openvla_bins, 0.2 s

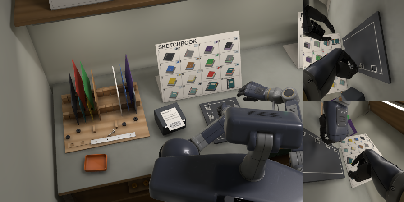R 431 -18 1708, -28 17 94, -88 -45 -18, 9, tips 15 30 124, 15 64 126, 6 44 74, -10 40 66, -21 39 60. L 308 93 1685, -52 37 77, -61 47 -64, 0, tips 16 -38 123, 17 -53 124, 6 -45 63, -10 -43 56, -22 -42 51. Base. Camera 1422, -4 -63 -77

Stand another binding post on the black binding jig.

128 128 128 128 128 128 24 128 128 128 128 128 128 128 128 128 128 128 128 128 128 128 128 129 130 131 132 132 0 128 128 128 128 128 128 128 128 128 128 128 128 128 128 128 128 128 128
